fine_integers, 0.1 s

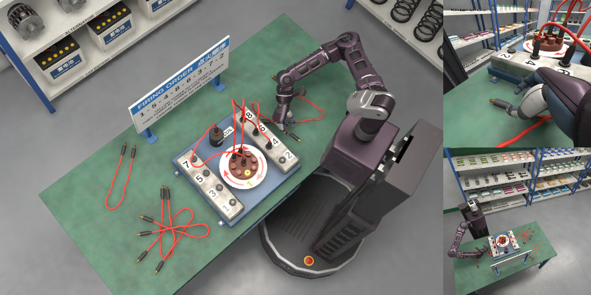R 287 -75 43, -62 6 -78, 10 99 0, 14, tips 12 20 104, 12 59 105, 6 36 62, -8 34 56, -18 33 50. Base. Camera 90 722 1744, 20 -32 -93, -82 -57 1
28703,-7454,4349,-1253,-24652,-395,1434,1232,2048,10415,1234,5871,10509,571,3611,6206,-842,3352,5558,-1764,3287,4998,0,0,0

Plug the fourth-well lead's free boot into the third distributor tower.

28723,-7429,4344,-1242,-24664,-456,1411,1251,2059,10415,1225,5804,10504,562,3647,6171,-849,3395,5520,-1821,3306,4918,2,-4,0
